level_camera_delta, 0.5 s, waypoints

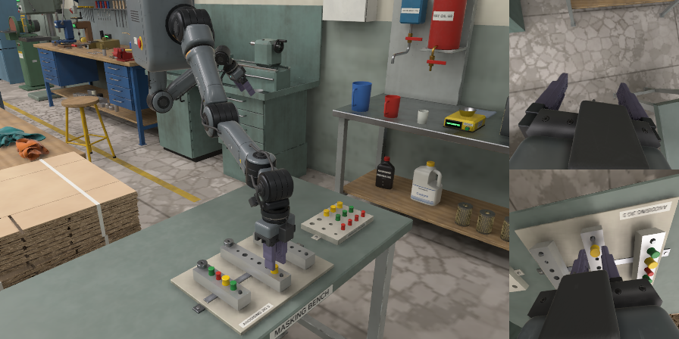R 40 625 886, 0 100 0, -71 0 -71, 28. L -45 441 2000, 51 83 25, 44 0 -90, 94. Base. Camera 1526, -1 39 92, 100 2 0

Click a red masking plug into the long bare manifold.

R631497649500500500494 L500500500 B500500500
